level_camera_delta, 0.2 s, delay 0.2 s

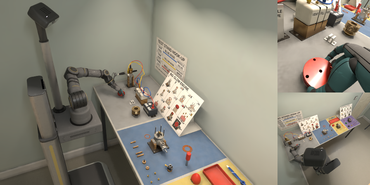R -125 1087 1560, 34 91 25, 58 0 -81, 40, tips 13 3 101, 13 73 99, 5 38 53. Base. Camera 1108, 1 57 82, 100 -2 0

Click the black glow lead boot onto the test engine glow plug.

R499507500500503500501t499499501i501501501m500500500 B500500500
